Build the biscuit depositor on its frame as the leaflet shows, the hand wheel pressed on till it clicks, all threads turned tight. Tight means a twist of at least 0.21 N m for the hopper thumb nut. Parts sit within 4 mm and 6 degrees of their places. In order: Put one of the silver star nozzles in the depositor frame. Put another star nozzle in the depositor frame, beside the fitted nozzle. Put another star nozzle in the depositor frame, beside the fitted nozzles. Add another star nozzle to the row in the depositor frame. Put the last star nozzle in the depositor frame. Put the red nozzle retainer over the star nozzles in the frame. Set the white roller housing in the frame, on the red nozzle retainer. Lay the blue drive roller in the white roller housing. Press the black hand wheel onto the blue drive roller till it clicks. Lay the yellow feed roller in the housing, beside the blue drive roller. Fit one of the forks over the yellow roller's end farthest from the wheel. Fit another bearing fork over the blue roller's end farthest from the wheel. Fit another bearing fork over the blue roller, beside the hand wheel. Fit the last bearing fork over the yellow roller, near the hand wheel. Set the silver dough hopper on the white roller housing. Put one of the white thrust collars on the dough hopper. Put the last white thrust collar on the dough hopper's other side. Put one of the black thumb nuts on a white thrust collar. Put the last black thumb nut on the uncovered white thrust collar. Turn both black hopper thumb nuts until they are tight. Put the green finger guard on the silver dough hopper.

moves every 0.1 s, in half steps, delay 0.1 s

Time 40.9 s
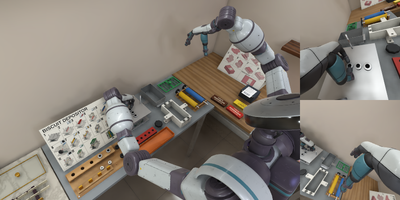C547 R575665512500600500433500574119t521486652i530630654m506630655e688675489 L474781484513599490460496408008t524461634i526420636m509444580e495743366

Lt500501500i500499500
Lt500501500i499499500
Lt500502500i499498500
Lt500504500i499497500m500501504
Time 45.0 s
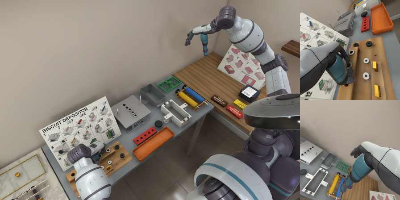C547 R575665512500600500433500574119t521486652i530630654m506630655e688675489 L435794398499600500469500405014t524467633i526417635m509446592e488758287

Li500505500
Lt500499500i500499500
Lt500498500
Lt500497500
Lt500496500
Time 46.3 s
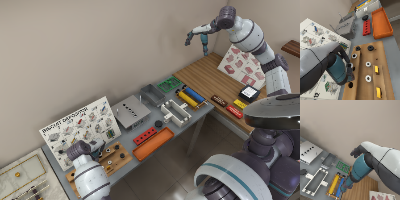C547 R575665512500600500433500574119t521486652i530630654m506630655e688675489 L436784399499600500469500405009t524462633i526420635m509445590e487757287

L558456567t501495498i501505498m500500497
L569478577t501494498i501506498m500500497
L570482581m500500497
L570480581t500493497i501507497m500500497
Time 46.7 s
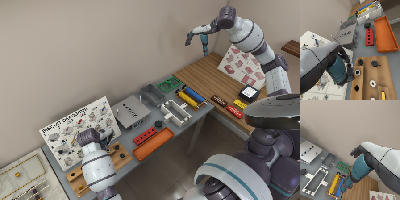C547 R575665512500600500433500574119t521486652i530630654m506630655e688675489 L449776413499600500469499405008t525462633i526421635m509445586e486757296

L572482581t500492497m500500497e513516565
L574482581i501508497e515516569
L574484581e515512569
L568480584502502500500t501490496i502509496m500499498e514504571
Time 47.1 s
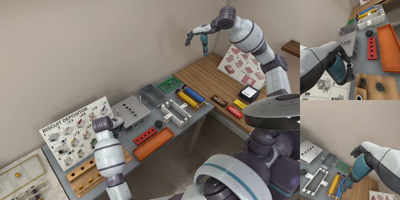C547 R575665512501600500433500574119t521486652i530630654m506630655e688675489 L464772431499600499469499405008t524462633i526421636m509445583e488760310

L564484584e516502574
L555484589500502500500t501489496i502511495m500500498e515496581
L542486597500502500500e512488589
L522486602502504500500t501488495i502512494m500500499
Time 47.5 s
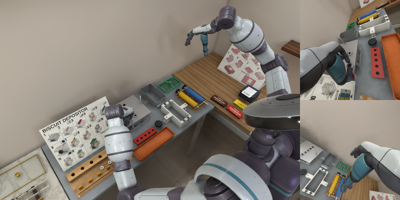C547 R575665512500600500433500574119t521486652i530630654m506630655e688675489 L478768452500600499467499406008t524462633i526421636m509445581e492759331

L502492605502506500500
L484494605502506502500t501487494i502513494
L467494601502506502500t501486494m500500501
L461500596502506502500i503514493
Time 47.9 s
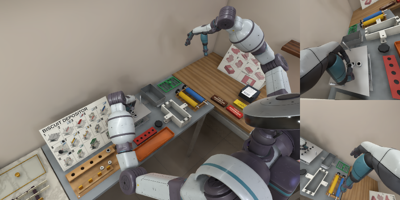C547 R575665512500600500433500574119t521486652i530630654m506630655e688675489 L475767475500600499463499407008t524462633i526421636m509445580e492750352

L458506593502506502500t502485493i503515493m500500502
L467518571
L481530539502502502500t502484492i502516492
L492534513
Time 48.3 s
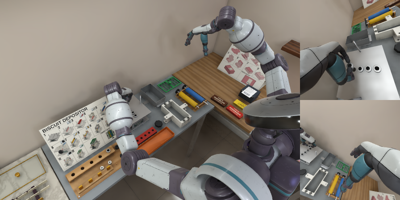C547 R575665512500600500433500574119t521486652i530630654m506630655e688675489 L469770490500600499460499408008t524462633i526421636m509445582e493740367

hold
Lt502482491i503517491
hold
hold
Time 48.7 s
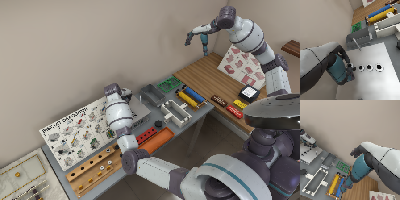C547 R575665512500600500433500574119t521486652i530630654m506630655e688675489 L468772490499600500460500408008t525462633i526421636m509445582e494740367

L500502500t502481491i504519491m500500499
L500500500500500498500
L498502500495500491500t502480490i504519490
L496504503490500483500t502479490i503520489m500500499
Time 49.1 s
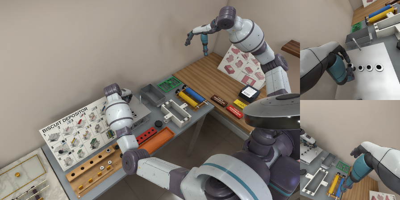C547 R575665512500600500433500574119t521486652i530630654m506630655e688675489 L468773490502600499460500408008t525461634i528421636m509445581e494740367

L497510505489500479500
L499516506489500479500t503479489i502521488
L498524502492500487500
L498526502t503478488i500522487m500500499
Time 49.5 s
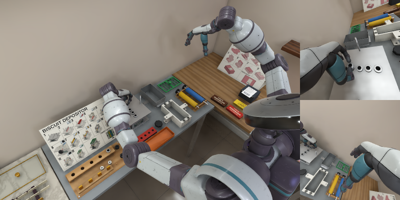C547 R575665512500600500433500574119t521486652i530630654m506630655e688675489 L468775491515599492460498408008t524461634i531421637m509445581e494735373

L500528498
L500524498t504477487i502523486m500500499
L500516498
Lt503477487i505522487m500500499
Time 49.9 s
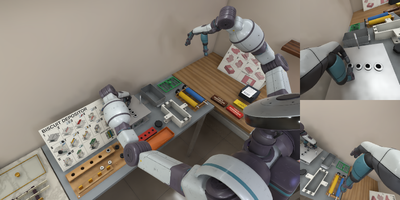C547 R575665512500600500433500574119t521486652i530630654m506630655e688675489 L468780491515598491460498408008t525461634i526421636m509445580e495734374

Lt503476487i505523487
Lt503475486i505524486
hold
L500502500t502481490i504519490
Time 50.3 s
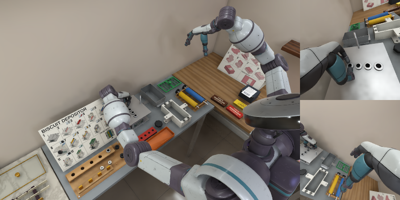C547 R575665512500600500433500574119t521486652i530630654m506630655e688675489 L468781491516598491460498408008t525461634i526421636m509445579e495735374

Lt500493497i502507497
Lt499500500i501500500
Lt499501500i501499500
Li500498500
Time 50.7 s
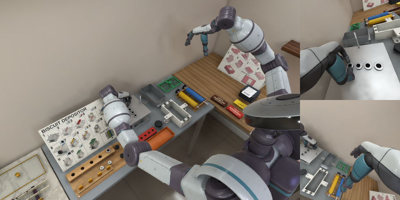C547 R575665512500600500433500574119t521486652i530630654m506630655e688675489 L468781491516598491460498408009t525462634i527421636m509445579e495735374

Lt500502500
Lt500504500i500496500
Lt500507500i499494499m500501506
Lt500507500m500500507
Lt500504499m500500507
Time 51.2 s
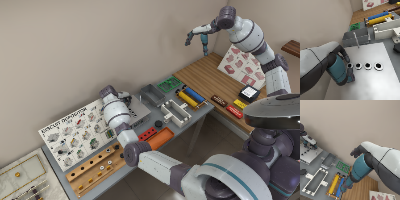C547 R575665512500600500433500574119t521486652i530630654m506630655e688675489 L468781491515598491460498408015t525466634i527416636m509445580e495735374

Li499499500m500500507
Lm499501506
L500496500m499500505
L502474498
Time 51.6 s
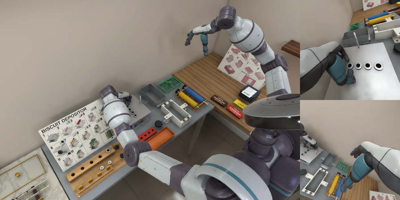C547 R575665512500600500433500574119t521486652i530630654m506630655e688675489 L468781491515598491460498408020t525470633i525413635m509446590e495735374

L503450492m500500501
L514434468503498504500
L526438440503496508500
L536462412503494510500
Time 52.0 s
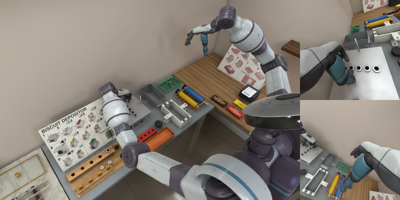C547 R575665512500600500433500574119t521486652i530630654m506630655e688675489 L469771488514599492460499408020t525470633i525413635m508446593e493736370

L541484400505494509500
L538504392505494509500
L526508392505494509500
L507510390503494508500
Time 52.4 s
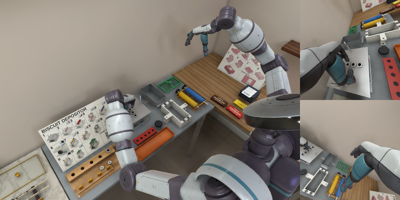C547 R575665512500600500433500574119t521486652i530630654m506630655e688675489 L478767465504600498465499406020t525470633i525413635m508446593e492755341

L487514391501496506500
L466516396501498504500
L450518402
L437518408e489504421
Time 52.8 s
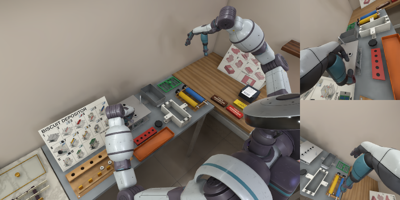C547 R575665512500600500433500574119t521486652i530630654m506630655e688675489 L475769445499600500468500405020t525470633i525413635m508446593e491760324

L432518412498498498500
L430518415
L430520417
L430530419
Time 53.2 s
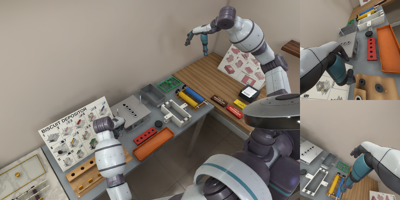C547 R575665512500600500433500574119t521486652i530630654m506630655e688675489 L461772426499600500469500405020t525470633i525413635m508446593e488760307

L437544424
L449566440
L466580460
L485574480e522518485
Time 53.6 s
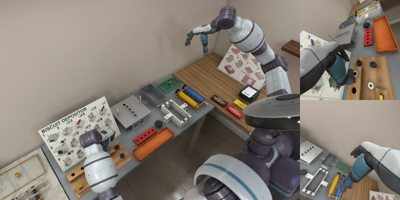C547 R575665512500600500433500574119t521486652i530630654m506630655e688675489 L448781410500600500469500405020t525470633i525413635m508446593e488759294

L495552495
L500526502
L500510500
hold
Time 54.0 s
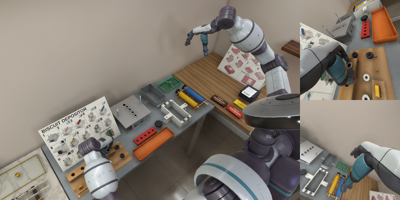C547 R575665512500600500433500574119t521486652i530630654m506630655e688675489 L446793408500600500469500405020t525470633i525413635m508446593e491761292

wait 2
Lt499499501i500502500
Lt500495501i501505500
Lt500495500i501505500
Li501505500
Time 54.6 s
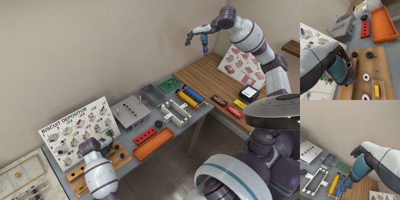C547 R575665512500600500433500574119t521486652i530630654m506630655e688675489 L446794408500600500469499405017t524468634i525415635m508446593e491761292

Li501505500
Li500505500
Lt500498500i499500500
Lt500497500
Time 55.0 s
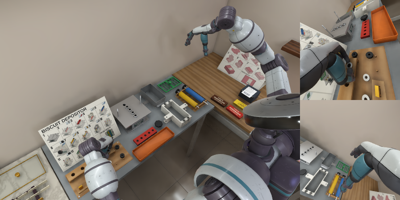C547 R575665512500600500433500574119t521486652i530630654m506630655e688675489 L446793408500600500469499405011t524464633i526421636m508446593e491761292

Lt500497500i500499499
Lt500498499i501505498
L500496500t500499499i501506498m500500498
L500474500
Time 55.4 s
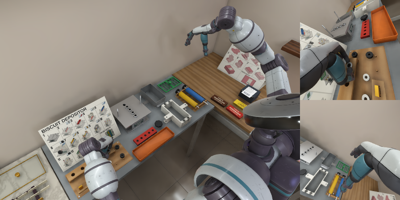C547 R575665512500600500433500574119t521486652i530630654m506630655e688675489 L446793408500600500469499405009t524462633i526420635m508446593e491761292

L502448502m500500497
L515426518t500497499
L534422540t501495498i501504499m500500498
L551442564t501494498i501505499
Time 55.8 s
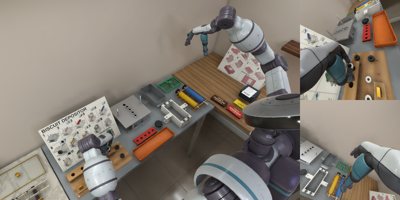C547 R575665512500600500433500574119t521486652i530630654m506630655e688675489 L447784409499600500469499405009t524464633i526422635m508446590e489759293

L563464580t501493497i501506498m500500498
L570478587i501507497e512512571
L570478585t500492497i501508497e514512573
L570476585e514508575
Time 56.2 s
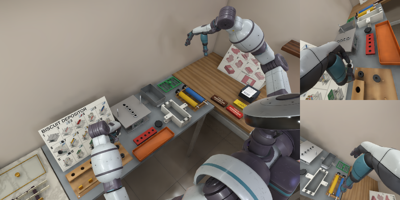C547 R575665512500600500433500574119t521486652i530630654m506630655e688675489 L460774425500600499469499405009t525463633i526422636m508446587e488760306

L568478586e515506577
L561478593t501490496i502509496m500500499
L548482598502500500500t501489496i502510495
L526484605
